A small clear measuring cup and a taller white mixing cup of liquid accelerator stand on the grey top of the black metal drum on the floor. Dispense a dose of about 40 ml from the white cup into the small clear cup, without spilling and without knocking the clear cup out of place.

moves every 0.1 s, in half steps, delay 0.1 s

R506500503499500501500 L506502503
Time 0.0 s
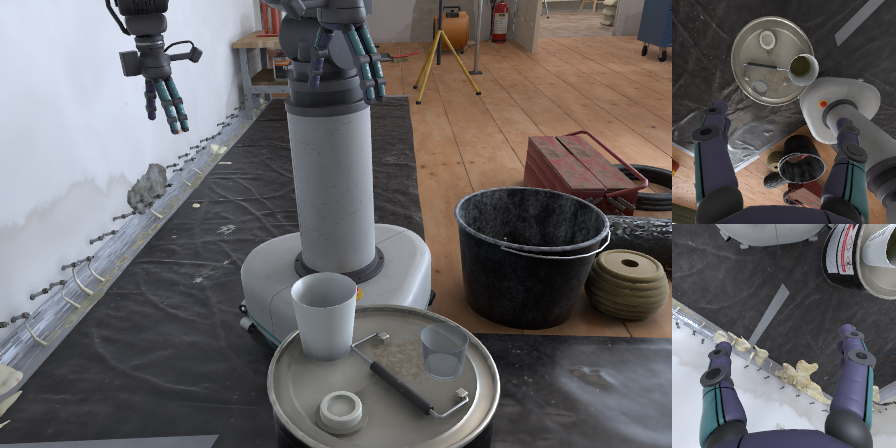C526 R433547444502600502564500423083t500450596i508549597m492549597e429463484 L497528396499600501436498577083t500550596i508451597m492451597e511436427

L511500497
hold
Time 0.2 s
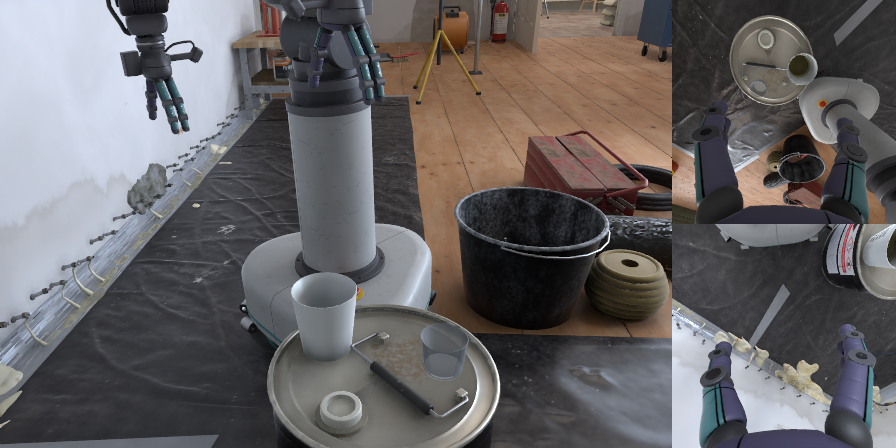C526 R434547443501600501564500423083t500450596i508549597m492549597e429463485 L498528395499600501436499577083t500550596i508451597m492451597e511436427

R506500503 L504500501
R506500503 L506500500
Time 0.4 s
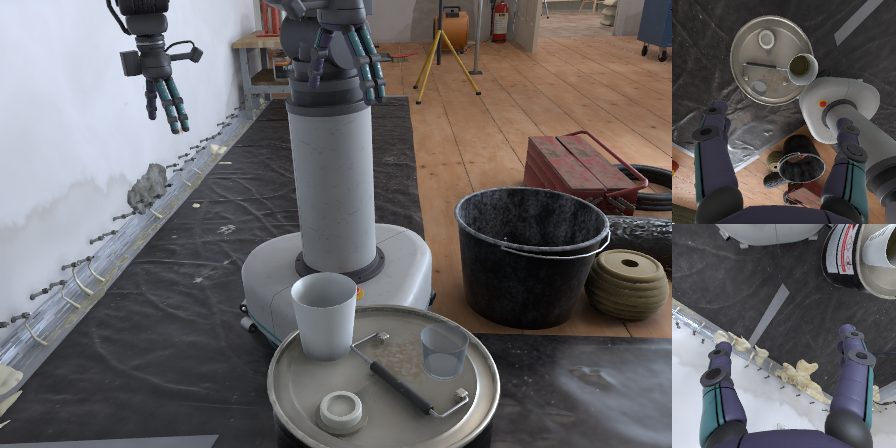C526 R434547443501600501564500423083t500450596i508549597m492549597e429463485 L498528395499600501436499577083t500550596i508451597m492451597e511437427

hold
hold
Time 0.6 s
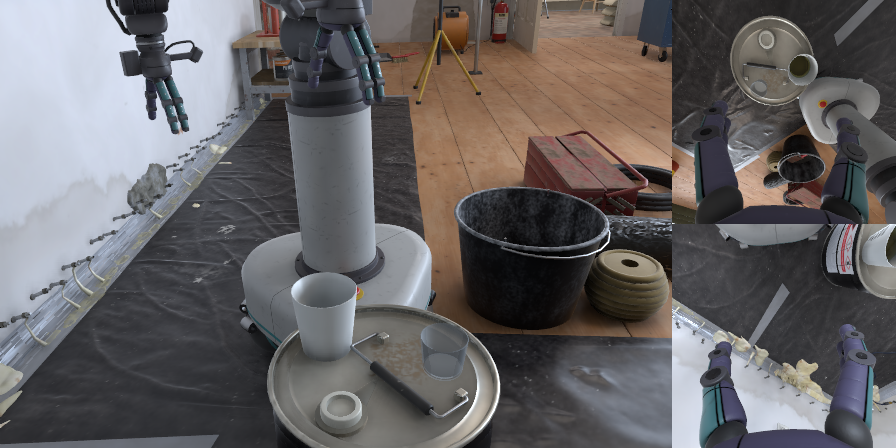C526 R434547443501600501564500423083t500450596i508549597m492549597e429463485 L498528395499600501436499577083t500550596i508451597m492451597e511436427

hold
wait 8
R506508503e483544497 L507508501e467526484
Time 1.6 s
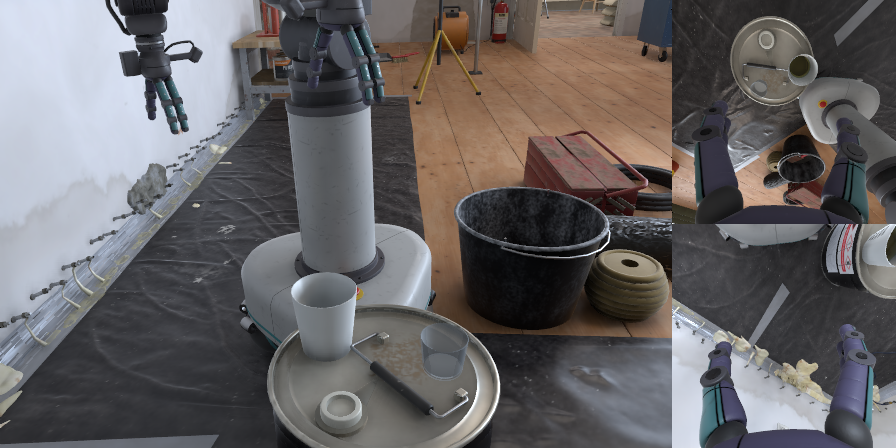C526 R434547443501600501564500423083t500450596i508549597m492549597e429463484 L498528395499600501436499577083t500550596i508451597m492451597e511436427

R506524503e483558497 L507524501e467542484
R506540503e484574496 L506540503e466558483
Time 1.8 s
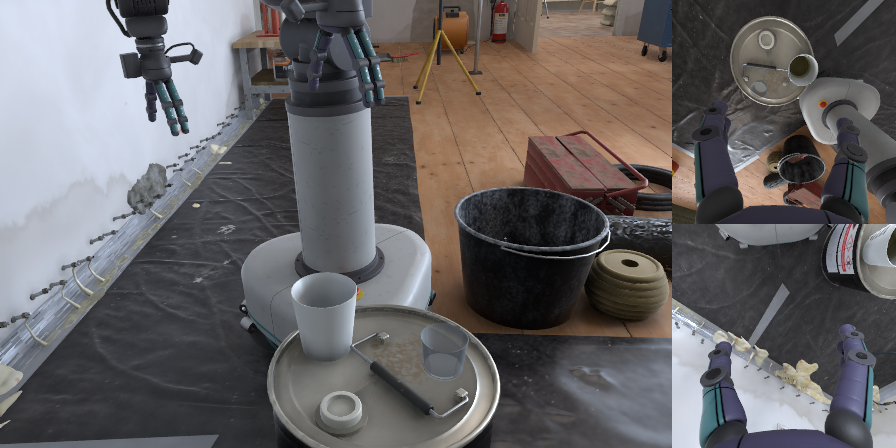C526 R434548443501600501564500423083t500450596i508549597m492549597e429464484 L498529395499600501436499577083t500550596i508451597m492451597e511437427

R504550504e483582494 L506552503e465566479
R504554504e483584494 L507554501e465568476
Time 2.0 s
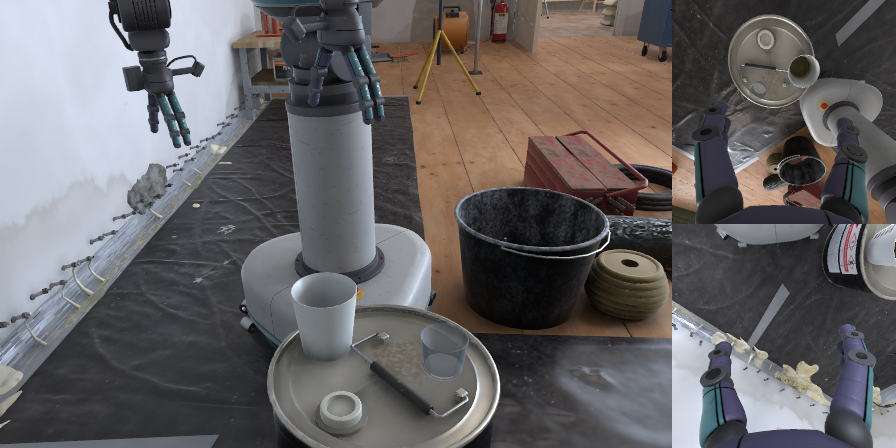C526 R434553443501600501564500423083t500450596i508549597m492549597e429468484 L498534395499600501436499577083t500550596i508451597m492451597e511441427

R506546503e484578496 L507548501e465562482
R507540504e483574497 L506540500e467558487
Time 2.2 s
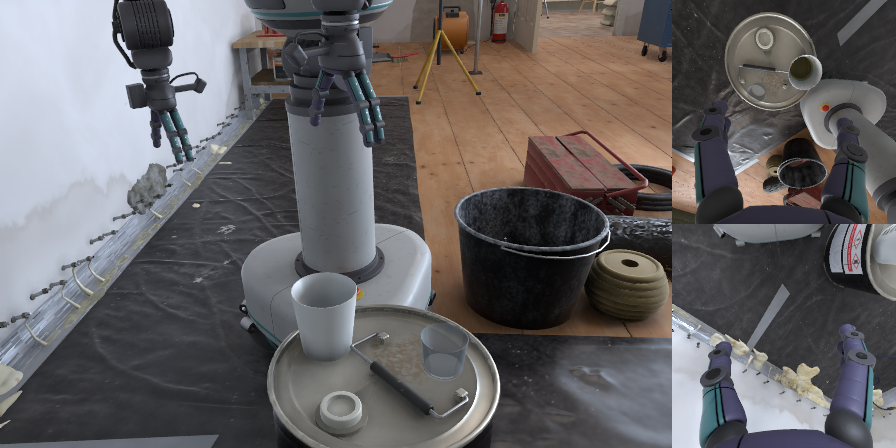C526 R434559443501600501564500423083t500450596i508549597m492549597e429473484 L498540395499600501436499577083t500550596i508451597m492451597e510446426

R507536504e483572500 L506536500e469556489
R506528503e483566500 L507528501e470552496
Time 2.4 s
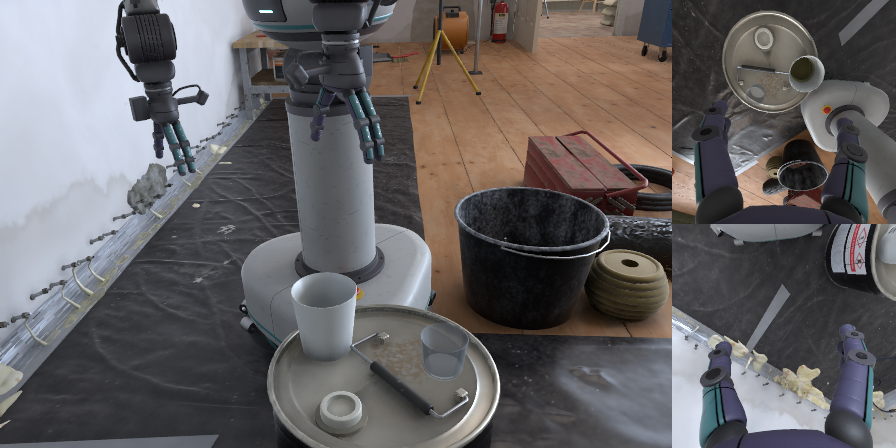C526 R434563443501600501564500423083t500450596i508549597m492549597e429478484 L498544395499600501436499577083t500550596i508451597m492451597e510451426

hold
hold
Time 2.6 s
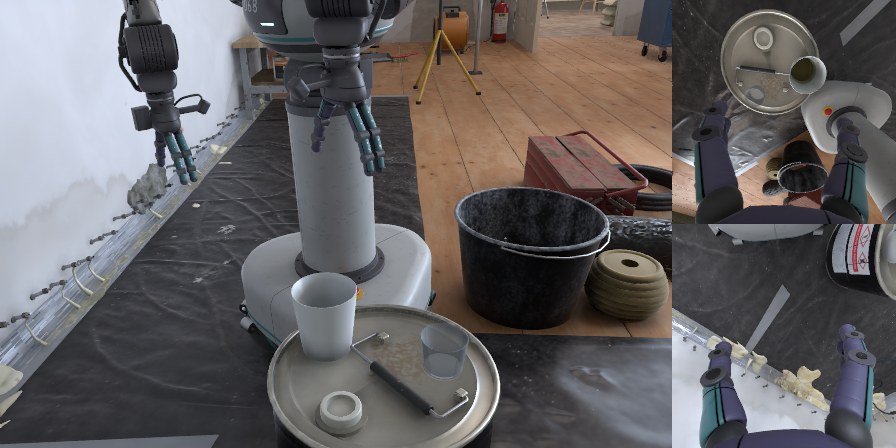C526 R434566443501600501564500423083t500450596i508549597m492549597e429482484 L498547395499600501436499577083t500550596i508451597m492451597e510455427

hold
R504502504
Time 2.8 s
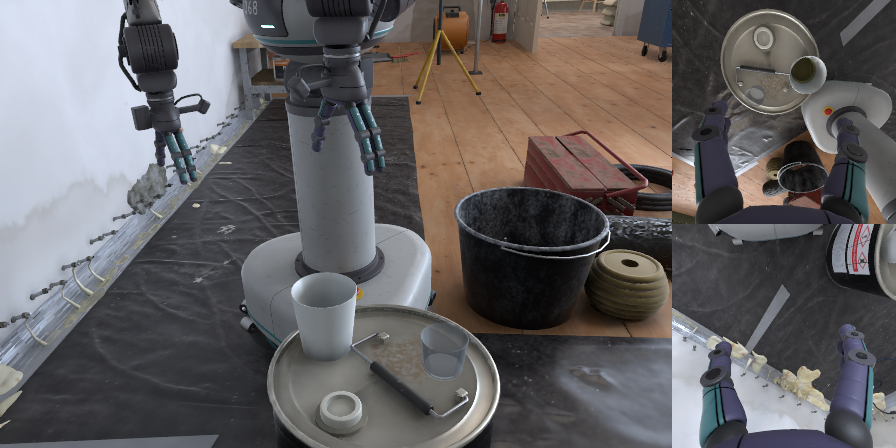C526 R434565443501600501564500423083t500450596i508549597m492549597e429482485 L498546395499600501436499577083t500550596i508451597m492451597e511455427

hold
L504502501
hold
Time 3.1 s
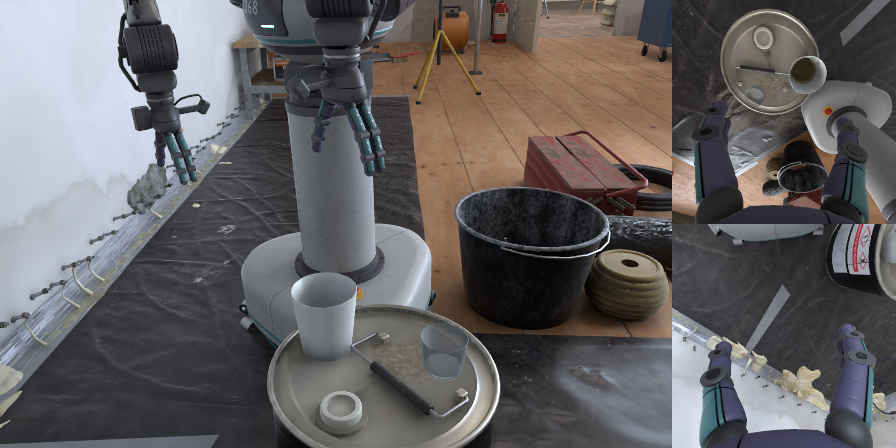C526 R434566443501600501564500423083t500450596i508549597m492549597e429482485 L498546395499600501436499577083t500550596i508451597m492451597e511455427

Lt500505498i500495498m500495498
Lt500513493i500487493m500487493
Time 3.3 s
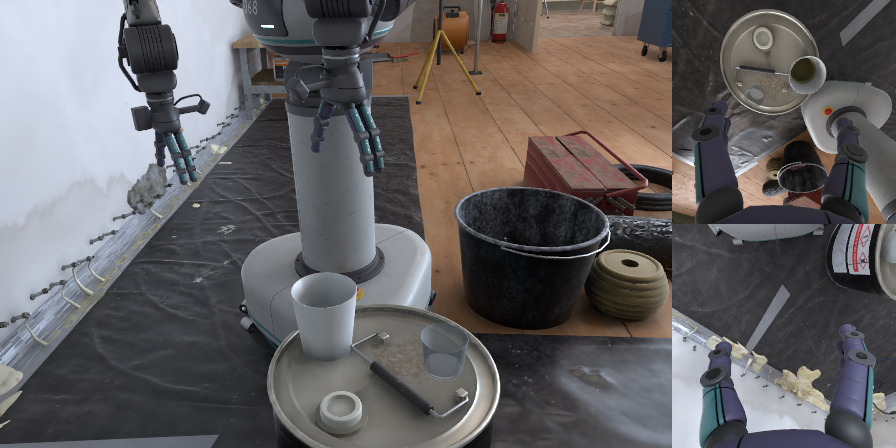C526 R434566443501600501564500423083t500450596i508549597m492549597e429482485 L498546395499600501436499577083t500550596i508451597m492451597e510455427

Lt500519487i500480487m500480487
Lt500518485i500481485m500481485
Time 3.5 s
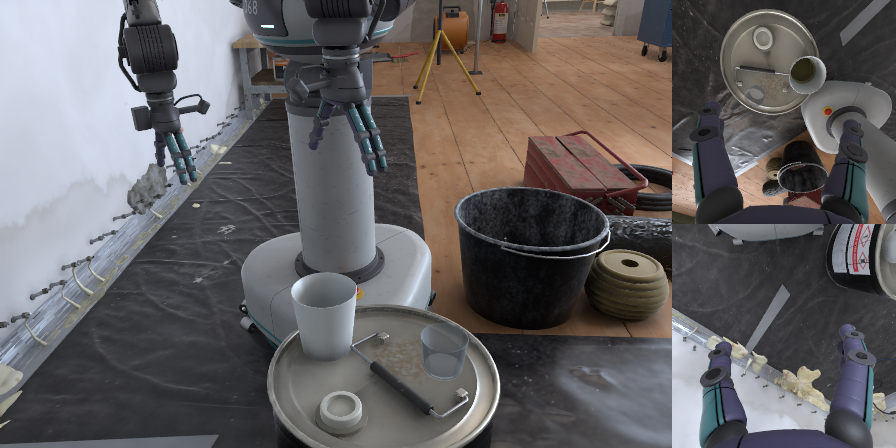C526 R434566443501600501564500423083t500450596i508549597m492549597e429482485 L498546395499600501436499577083t500558592i508443593m492443593e510455427

hold
hold
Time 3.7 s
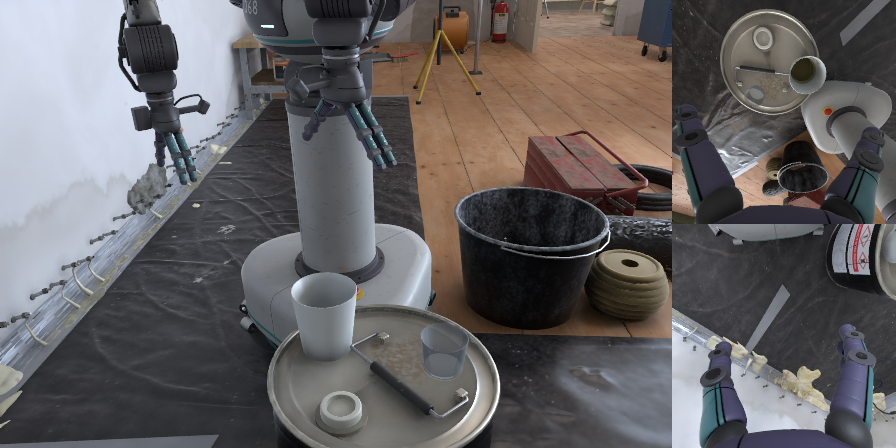C526 R434566443501600501564500423083t500450596i508549597m492549597e429482485 L498546395499600501436499577083t500569583i508431584m492431584e510455427

hold
hold
hold
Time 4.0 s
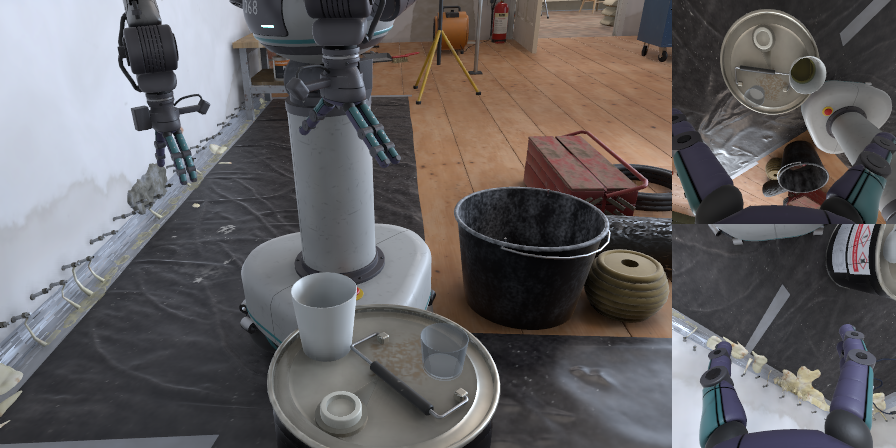C526 R434566443501600501564500423083t500450596i508549597m492549597e429482485 L498546395499600501436499577083t500573579i508427580m492427580e510455427

hold
L513522479t500497503i500503503m500503503
L521544459t500496504i500504504m500504504
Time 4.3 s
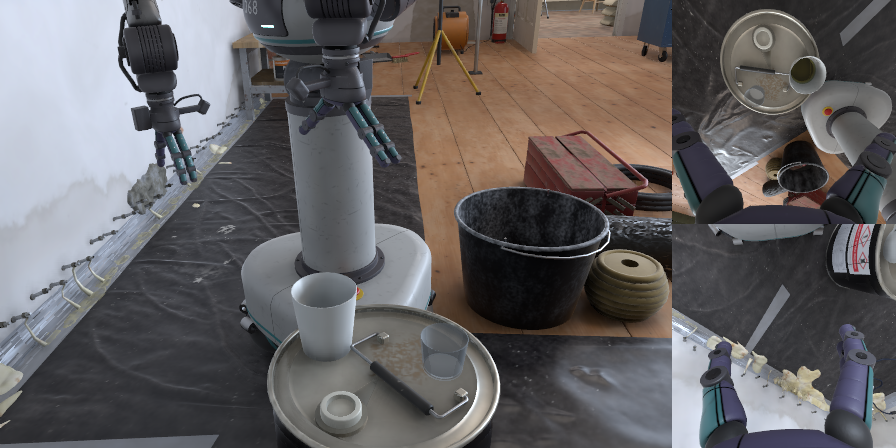C526 R434566443501600501564500423083t500450596i508549597m492549597e429482485 L498547395499600501436499577083t500573579i508427580m492427580e510455427

L527566465496500504500t500496504i500504504m500504504
L530576484492500508500t500497503i500504504m500504504
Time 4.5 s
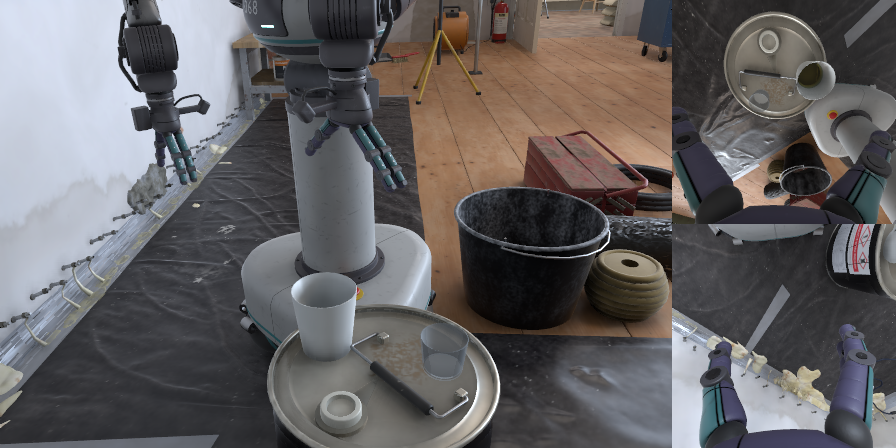C526 R434566443501600501564500423083t500450596i508549597m492549597e429482485 L500553390499600501436499577083t500570582i508430583m492430583e511459422

L527568504484500518500i500504503m500504503
L523552520477500525500t500498501
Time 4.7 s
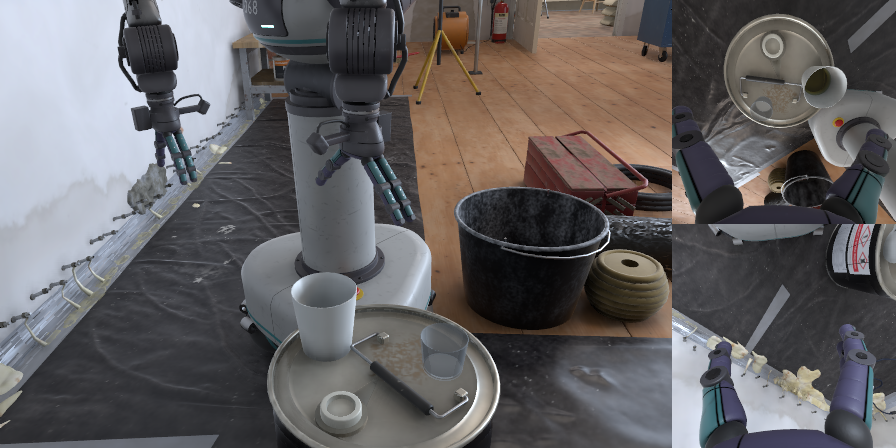C526 R434566443501600501564500423083t500450596i508549597m492549597e429482485 L502561389494600497436499577083t500568584i508432585m492432585e514465415

L523544531473500530500
L523542537473500530500t500499501
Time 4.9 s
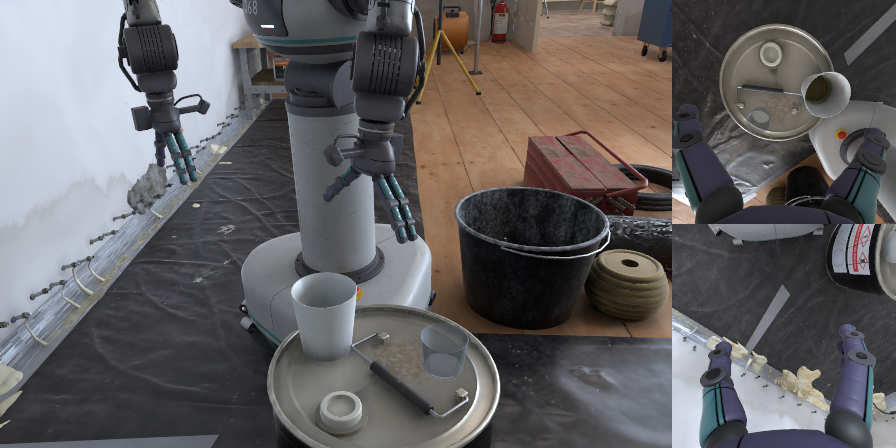C526 R434566443501600501564500423083t500450596i508549597m492549597e429482485 L503566391484598488436499577083t500567584i508435587m492435587e523469411

L523540540473500527500t500499501i500501501m500501501
L521540544473500527500t500494505i500505504m500505504e555574482
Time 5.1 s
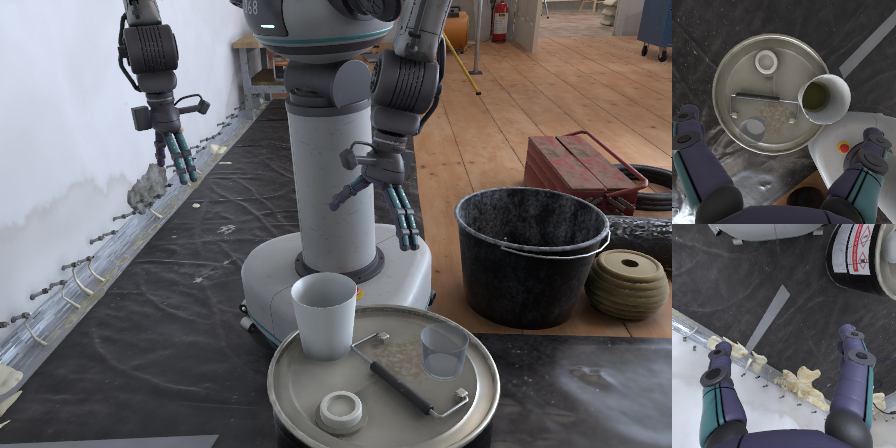C526 R434566443501600501564500423083t500450596i508549597m492549597e429482485 L505571395473594479437499577083t500567585i508435587m492435587e535475409

L520540548473500530500t500501499i500500499m500500499e549584487
L517540551473502530500t500496503i500504502m500504502
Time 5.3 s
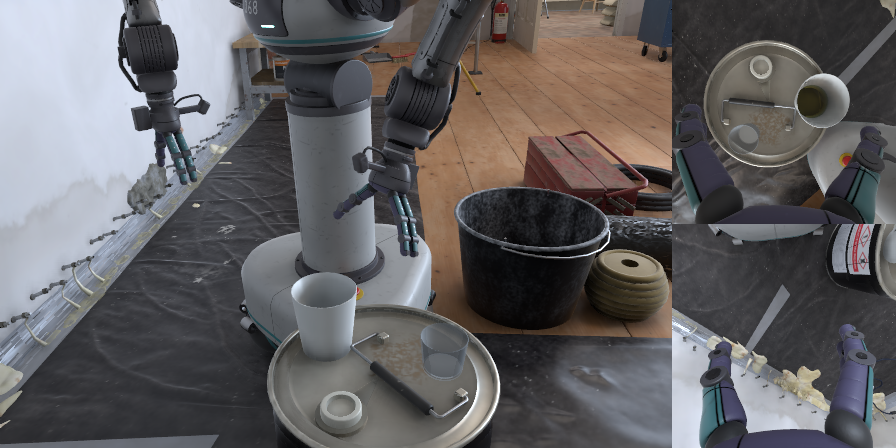C526 R434566443501600501564500423083t500450596i508549597m492549597e429482485 L505575400463588471437499577083t500564587i508437588m492437588e544484408

L513540549473502530500t500502499i500498498m500498498
L510542549473502530500t500501499
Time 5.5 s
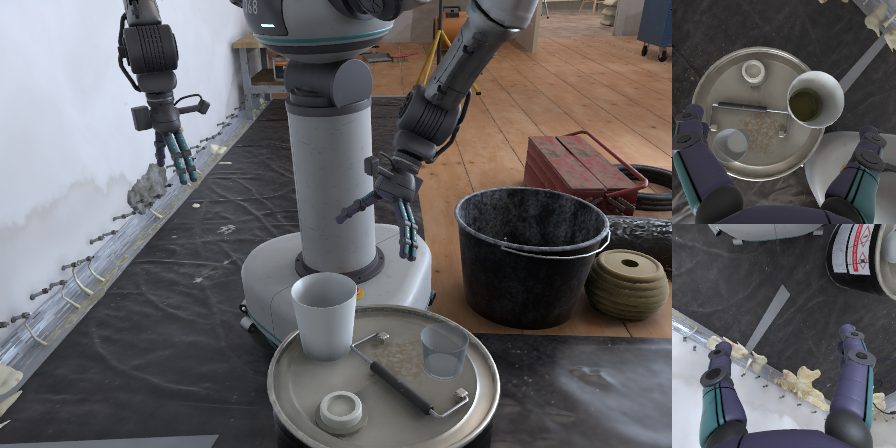C526 R434566443501600501564500423083t500450596i508549597m492549597e429482485 L506579405453580463437499578083t500564587i508438588m492438588e550494408

L506540548473500530500
L501538547475500528500
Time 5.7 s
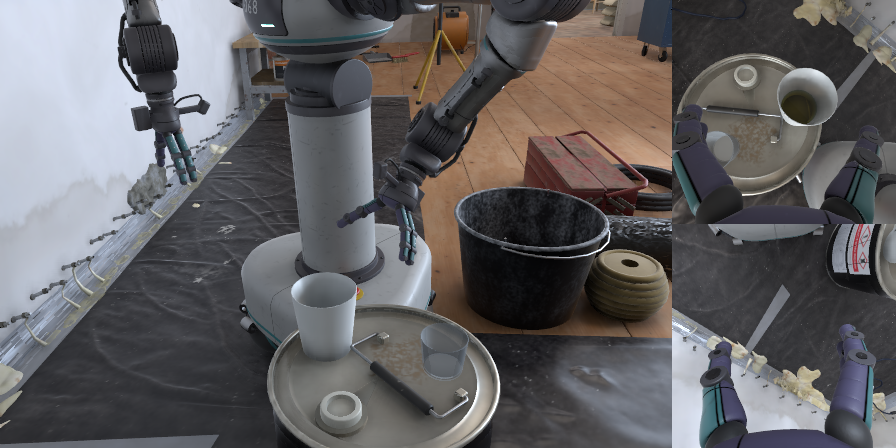C526 R434566443501600501564500423083t500450596i508549597m492549597e429482485 L506583410445571456437499578083t500565586i508436587m492436587e556505410

L497534540477502525500
L497528531482502521500
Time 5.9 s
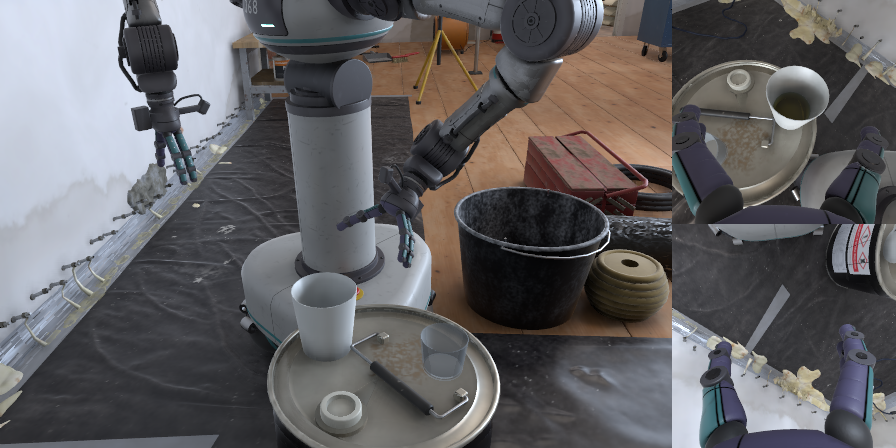C526 R434566443501600501564500423083t500450596i508549597m492549597e429482485 L505586415438560450437500578083t500565586i508436587m492436587e561516415

L499518518489500514500
hold
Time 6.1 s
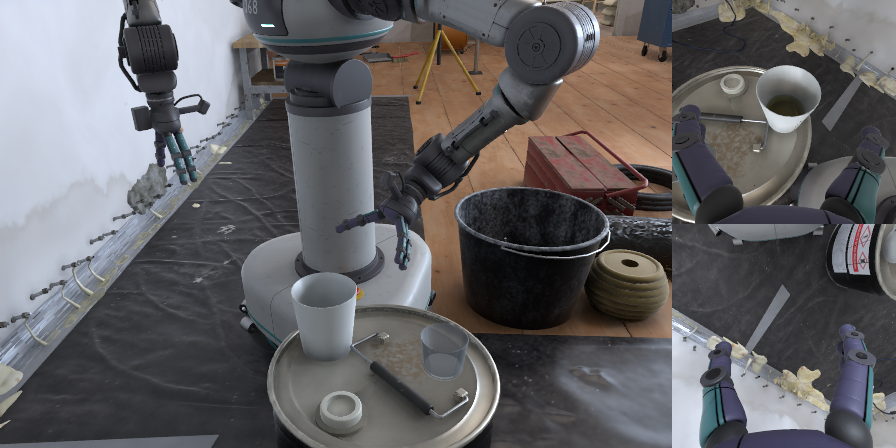C526 R434566443501600501564500423083t500450596i508549597m492549597e429482485 L504589418433552447438500578083t500566585i508436587m492436587e564523421

hold
hold
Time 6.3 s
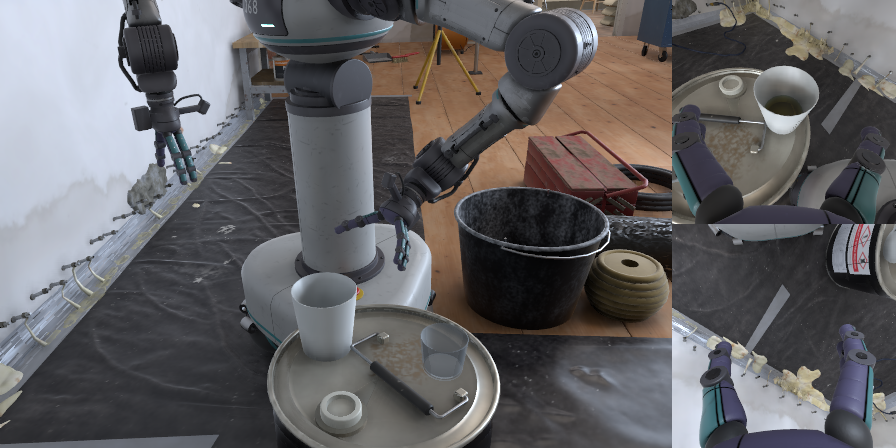C526 R434566443501600501564500423083t500450596i508549597m492549597e429482485 L504589418433551446438500578083t500566585i508436587m492436587e564525422

hold
hold
L507506501
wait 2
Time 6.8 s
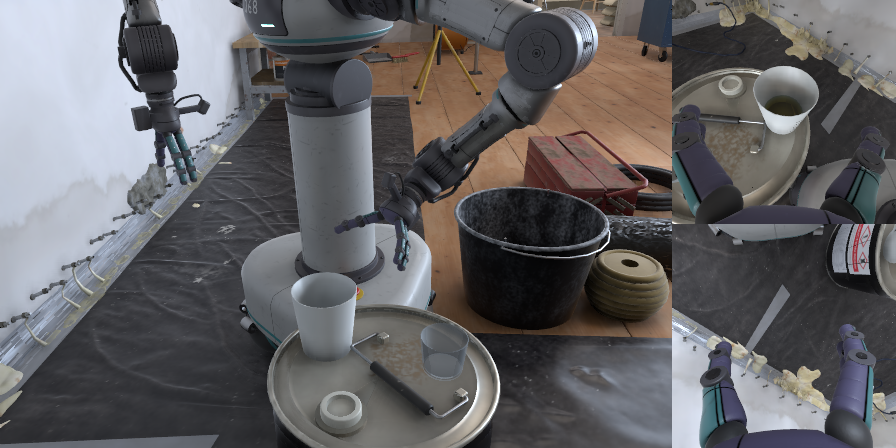C526 R434566443501600501564500423083t500450596i508549597m492549597e429482484 L504589418433551447438500578083t500566585i508436587m492436587e564525422

hold
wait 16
L496522493496500504500t500497502i500503502m500503502
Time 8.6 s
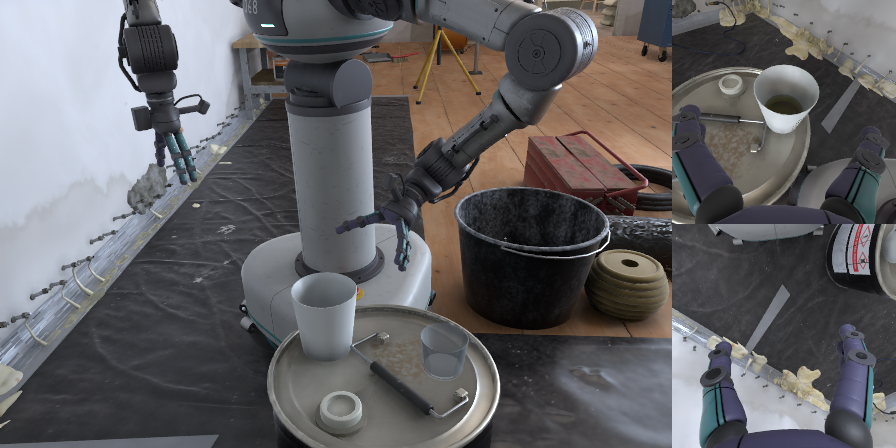C526 R434566443501600501564500423083t500450596i508549597m492549597e429482484 L504589418433551447438500578083t500566585i508436587m492436587e564525422

L489542486492500508500t500495504i500505504m500505504
L480558480487500516500t500495504
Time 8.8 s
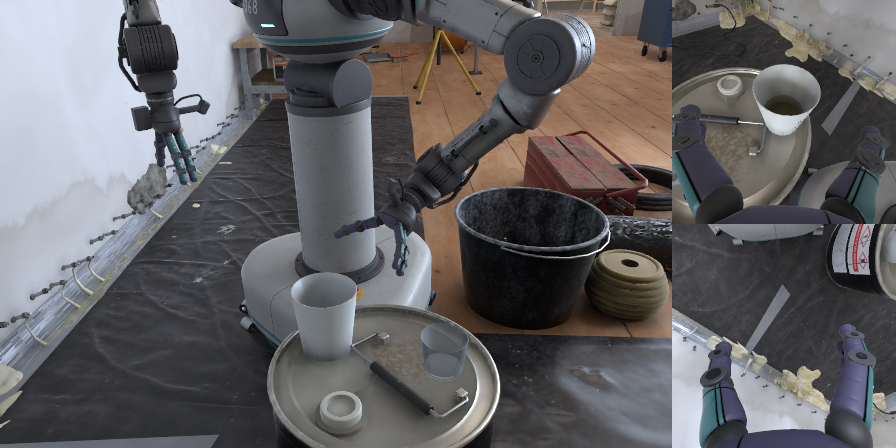C526 R434566443501600501564500423083t500450596i508549597m492549597e429482484 L503592417431549446438500578083t500564586i508437588m492437588e564527423

L475564477484500518500i500502502m500502502
L472564475483500520500t500486507i500511505m500511505
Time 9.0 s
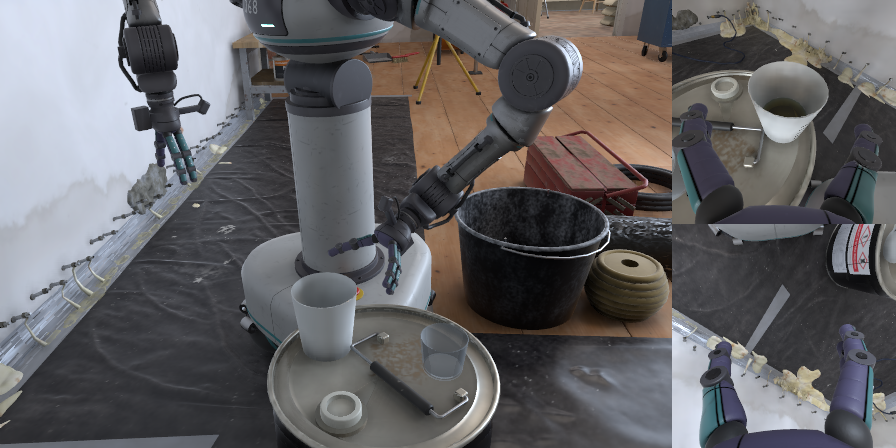C526 R434566443501600501564500423083t500450596i508549597m492549597e429482484 L501598415428541444438500578083t500561589i508439590m492439590e564533427

L472560475484500518500t500499501i500501501m500501501
L472550475489500514500
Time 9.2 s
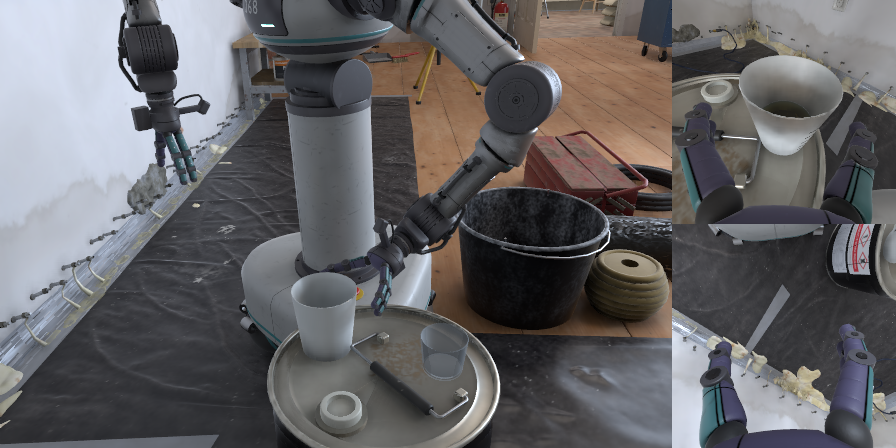C526 R434566443501600501564500423083t500450596i508549597m492549597e429482484 L497604412426532441438500579083t500555592i508444592m492444592e561541432

L470538476493500507500
L475526480i500499499m500499499
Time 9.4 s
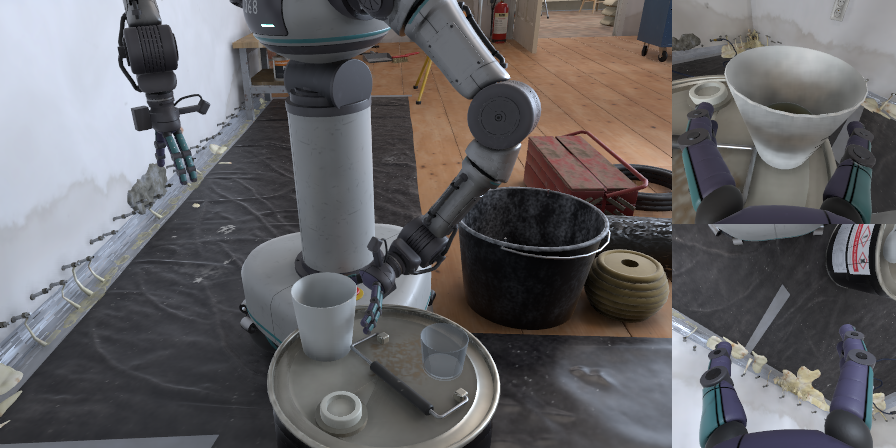C526 R434566443501600501564500423083t500450596i508549597m492549597e429482484 L494608409424527440438500579083t500558591i508441592m492441592e556547434

L484516484
L494510492
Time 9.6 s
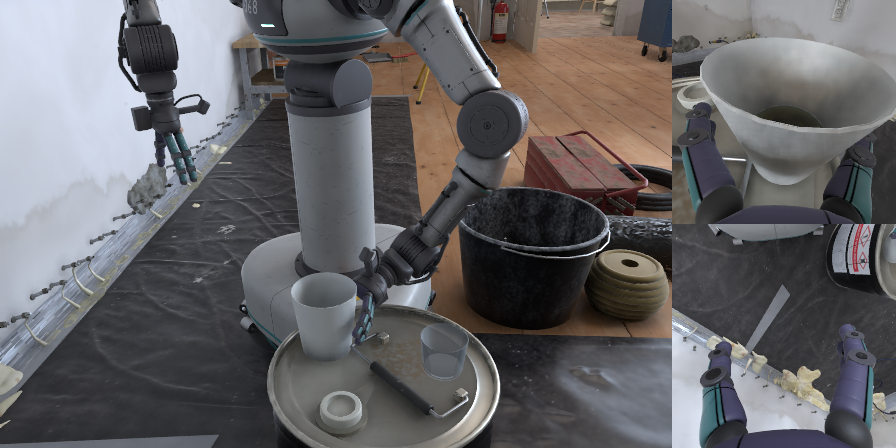C526 R434566443501600501564500423083t500450596i508549597m492549597e429482484 L491611407424526440438500579083t500559590i508441591m492441591e551551434

hold
L501504501
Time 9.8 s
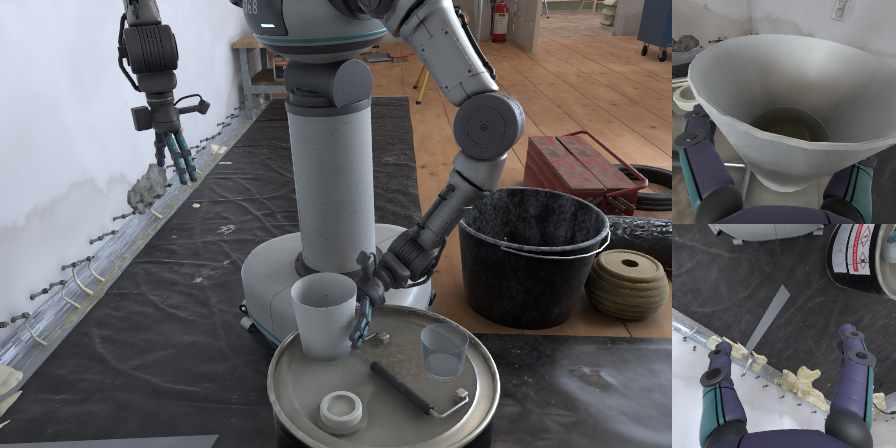C526 R434566443501600501564500423083t500450596i508549597m492549597e429482484 L490611406424526440438500579083t500560590i508441591m492441591e551551434

hold
hold
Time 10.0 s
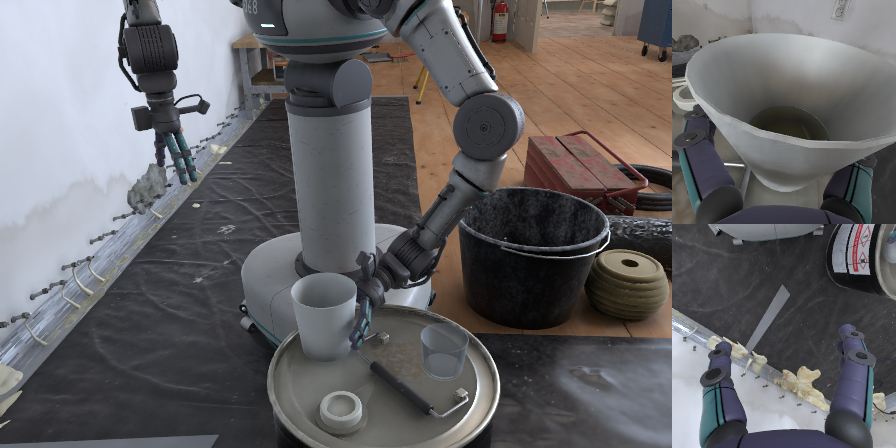C526 R434566443501600501564500423083t500450596i508549597m492549597e429482484 L490611406424526440438500579083t500560590i508441591m492441591e551551434

hold
hold
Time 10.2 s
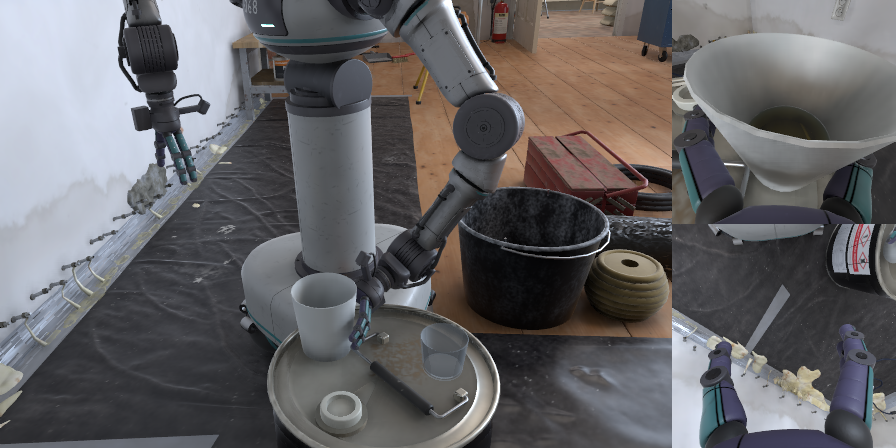C526 R434566443501600501564500423083t500450596i508549597m492549597e429482484 L490611406424526440438500579083t500560590i508441591m492441591e551551434

L503502500499500501500
hold
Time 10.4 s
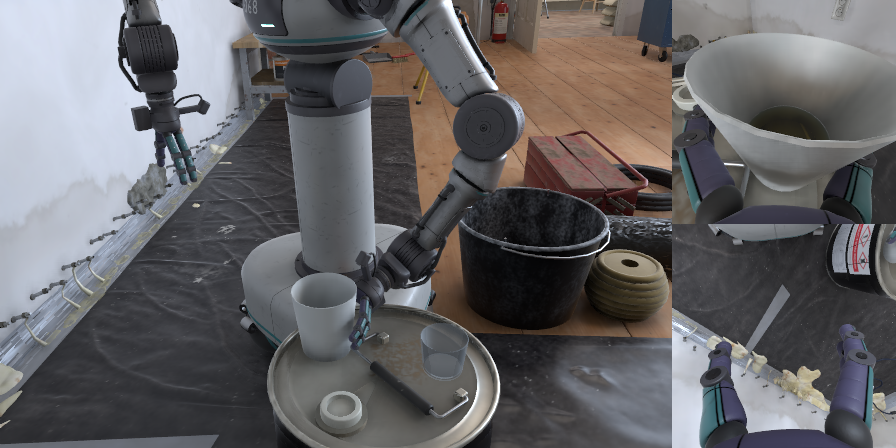C526 R434566443501600501564500423083t500450596i508549597m492549597e429482484 L490611406424526440438500579083t500560590i508441591m492441591e551551434

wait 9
Lt500497502i500501501m500501501
Lt500493504i500505503m500505503
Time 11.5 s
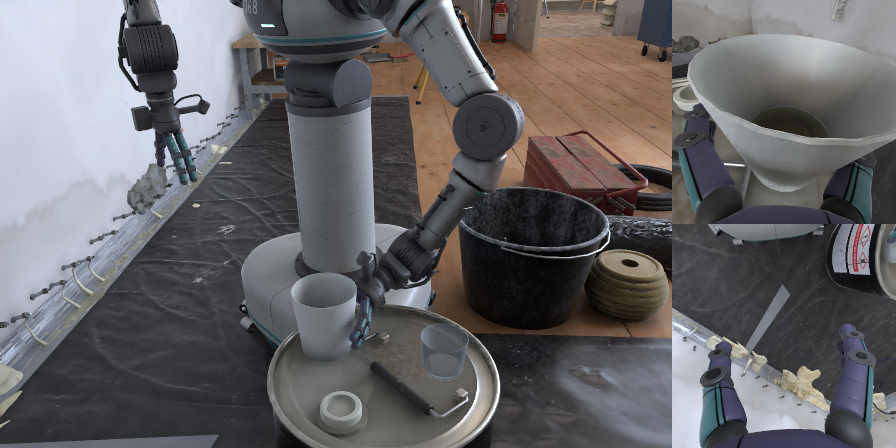C526 R434566443501600501564500423083t500450596i508549597m492549597e429482484 L490611406424525440438500579083t500560590i508441591m492441591e551551434

hold
Lt500499500i500505503m500505503
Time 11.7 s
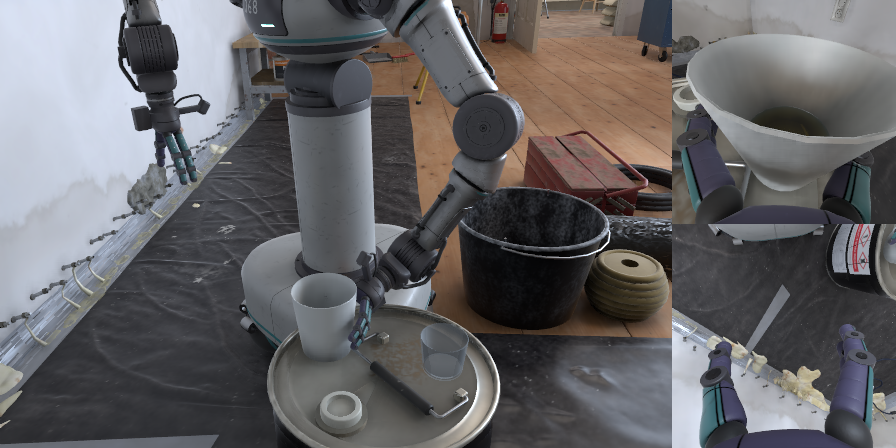C526 R434566443501600501564500423083t500450596i508549597m492549597e429482484 L490611406424525440438500579083t500556593i508443592m492443592e551551434

Lt500502499i500504503m500504503
Li500504503m500504503
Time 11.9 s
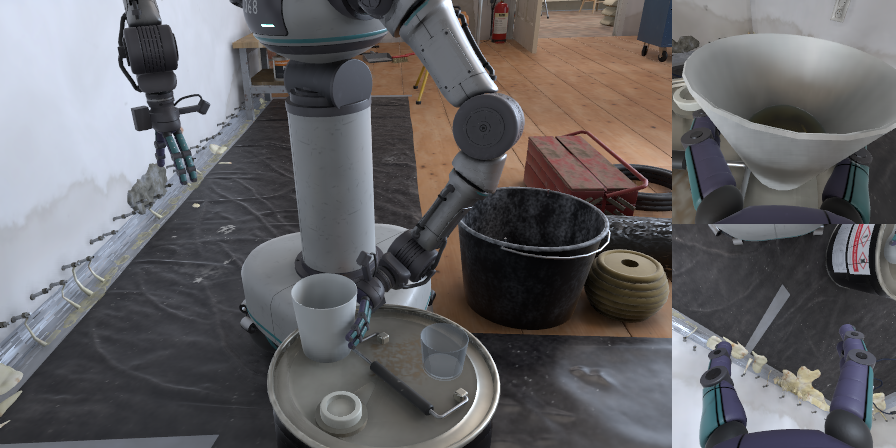C526 R434566443501600501564500423083t500450596i508549597m492549597e429482484 L490611406424525440438500579083t500555593i508446594m492446594e551551434

Li500505502m500505502
Li500507502m500507502
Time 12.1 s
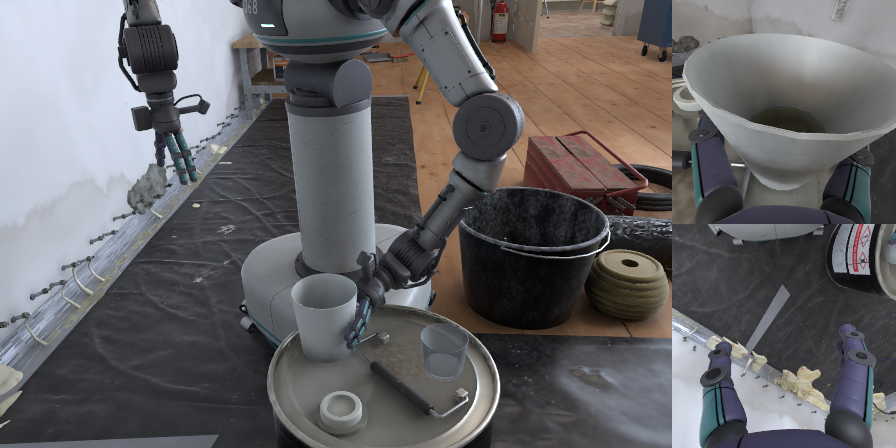C526 R434566443501600501564500423083t500450596i508549597m492549597e429482484 L490611406424525440438500579083t500557592i508448596m492448596e551551434

Li500507501m500507501
Li500505500m500505500
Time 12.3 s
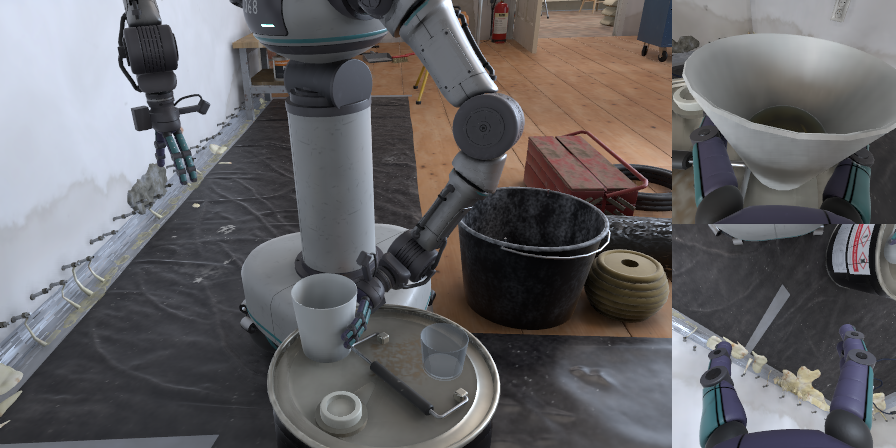C526 R434566443501600501564500423083t500450596i508549597m492549597e429482484 L490611406424525440438500579083t500557592i508453597m492453597e551551434

Li500504500m500504500
Li500504500m500504500
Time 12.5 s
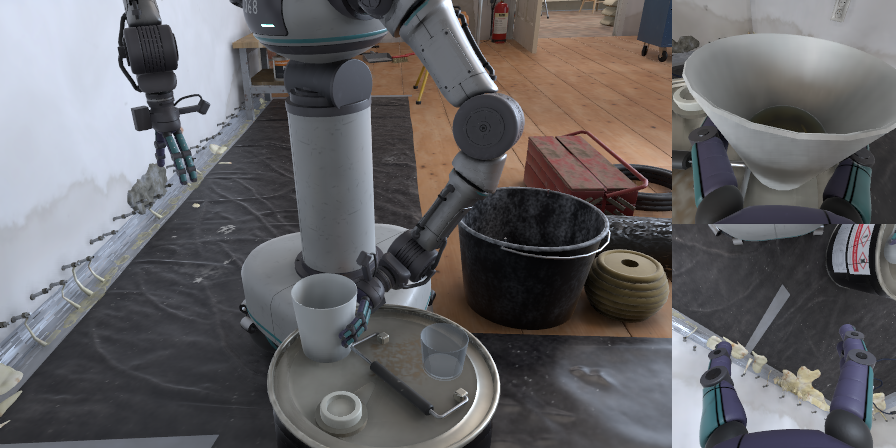C526 R434566443501600501564500423083t500450596i508549597m492549597e429482484 L490611406424525440438500579083t500557592i508456597m492456597e551551434

Li500504500m500504500
Li500504500m500504500
Li500504500m500504500
Li500501500m500504500
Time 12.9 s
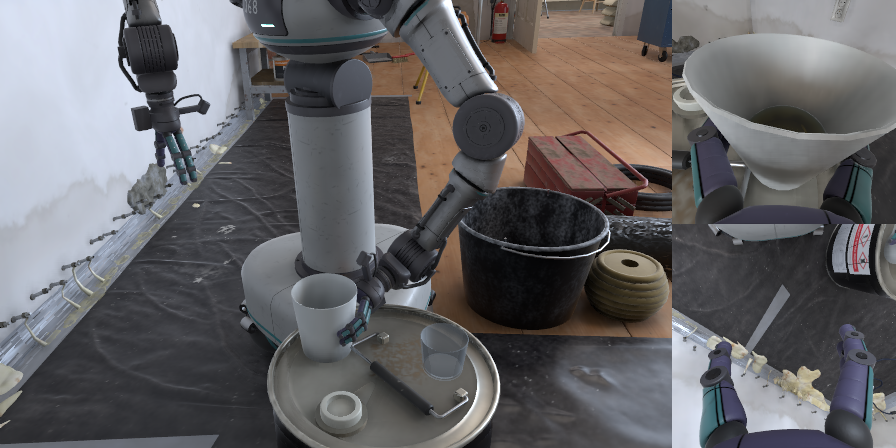C526 R434566443501600501564500423083t500450596i508549597m492549597e429482484 L490611406424525440438500579083t500557592i508460597m492460597e551551434

Li500499500m500504500
Lm500504500
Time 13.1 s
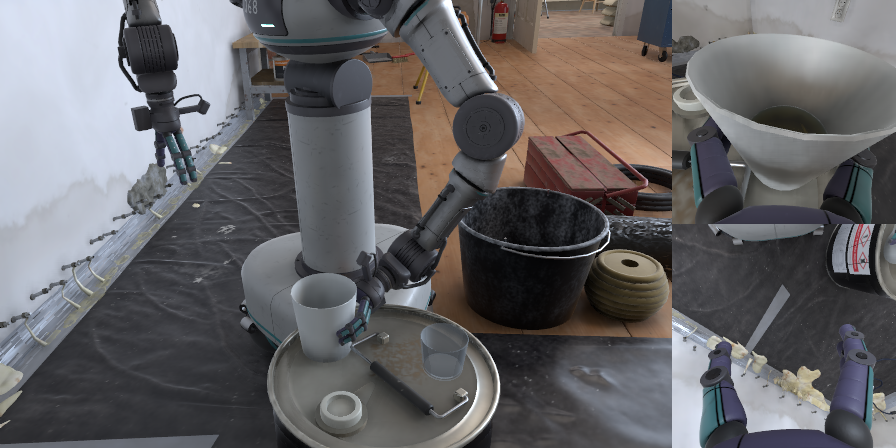C526 R434566443501600501564500423083t500450596i508549597m492549597e429482484 L490611406424525440438500579083t500557592i508461597m492462597e551551434

Lt500498501i500499500m500499500
Lt500487506i500505500m500504500
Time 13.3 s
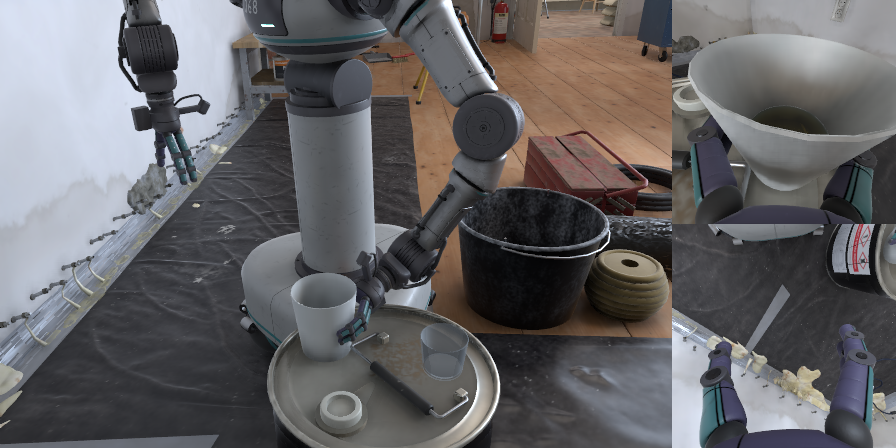C526 R434566443501600501564500423083t500450596i508549597m492549597e429482484 L490611406424525440438500579083t500557592i508460597m492463597e551551434

Lt500481508i500510501m500508501
Lt500479507i500513501m500513501
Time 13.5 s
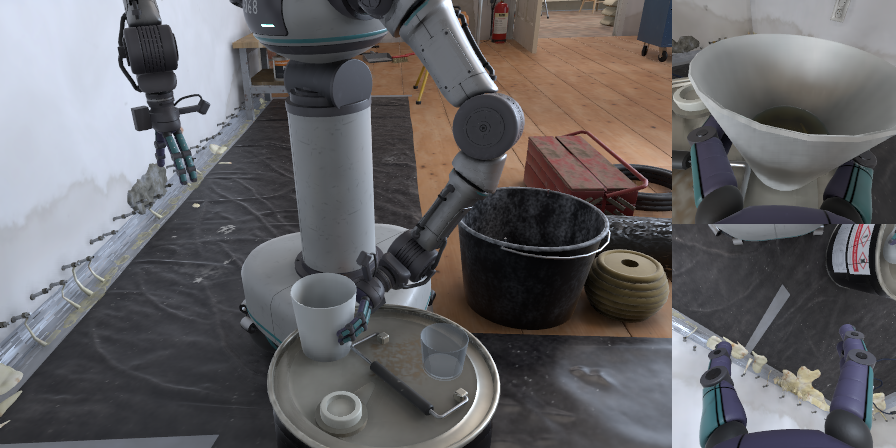C526 R434566443501600501564500423083t500450596i508549597m492549597e429482484 L490611406424525440438500579082t500555593i508461597m492463597e551551434

Lt500484505i500514501m500516500
Lt500487503i500515501m500517500
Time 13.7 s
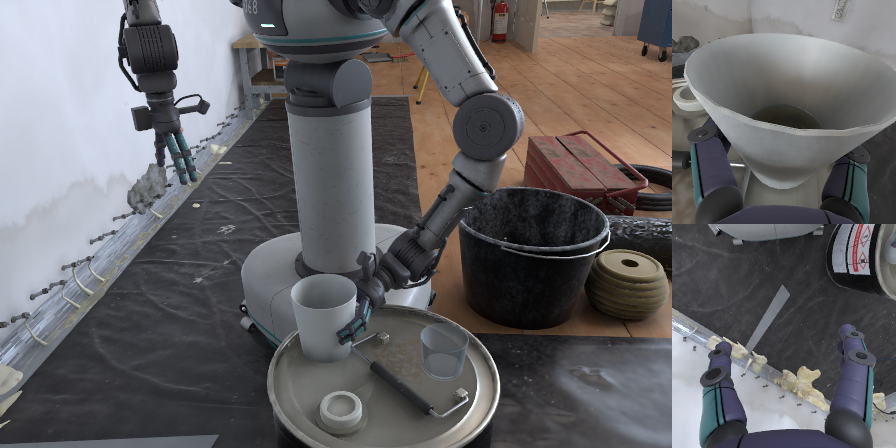C526 R434566443501600501564500423083t500450596i508549597m492549597e429482484 L490611406424525440438500579076t500548597i508461597m492462597e551551434

Lt500489503
hold
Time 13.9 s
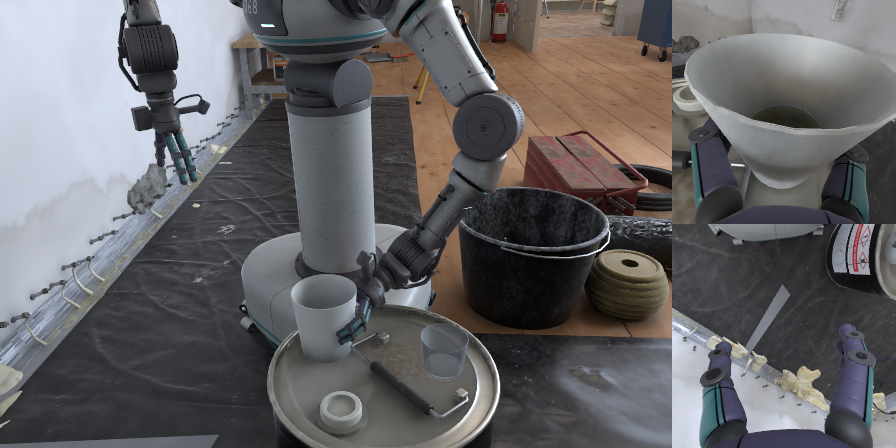C526 R434566443501600501564500423083t500450596i508549597m492549597e429482484 L490611406424525440438500579073t500546597i508462597m492463597e551551434

hold
hold
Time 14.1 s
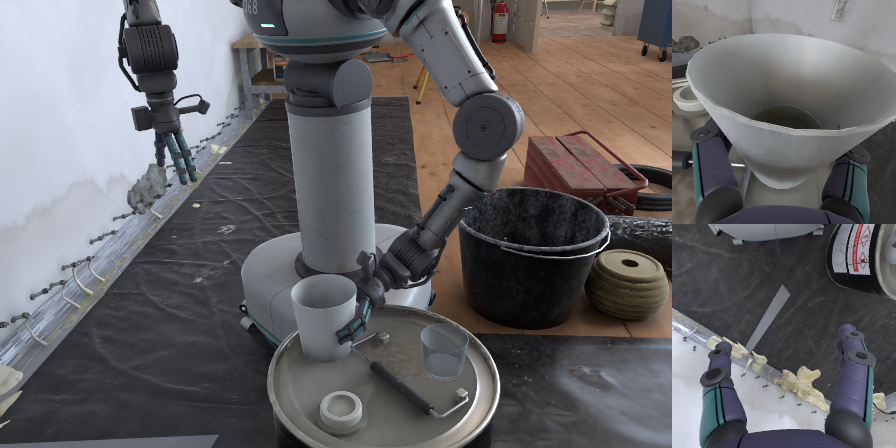C526 R434566443501600501564500423083t500450596i508549597m492549597e429482484 L490611406424525440438500579072t500546597i508463597m492464597e551551434

L501494501
L503482500t500491503m500516500
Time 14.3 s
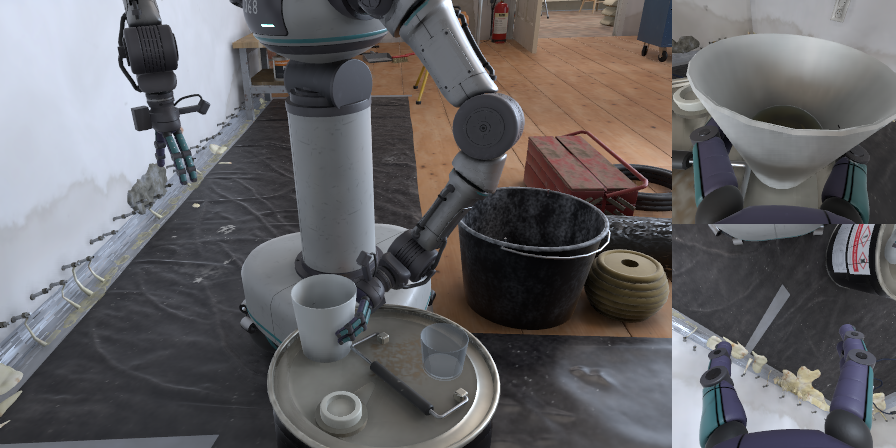C526 R434566443501600501564500423083t500450596i508549597m492549597e429482484 L490611406424525440438500579072t500546597i508463597m492464597e551551434

L508470500503498503500e520484494
L513462501508498506500e527480499
